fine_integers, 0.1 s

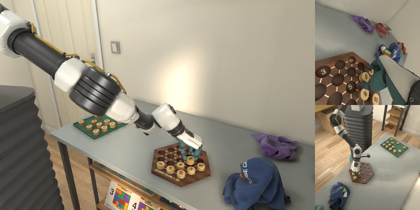R 203 -714 831, 0 0 -100, 11 -99 0, 16, tips 15 24 124, 15 65 125, 6 45 63, -10 43 56, -22 42 51. Base. Camera -492 -715 1359, 90 18 -40, 19 -98 -1
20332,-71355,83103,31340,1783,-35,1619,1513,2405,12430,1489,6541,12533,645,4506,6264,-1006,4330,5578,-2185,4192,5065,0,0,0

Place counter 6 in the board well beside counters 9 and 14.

20284,-71388,82932,31341,1781,-33,120,1602,3729,12106,1696,5167,12145,642,4509,6258,-1019,4357,5565,-2144,4193,5059,6,0,2
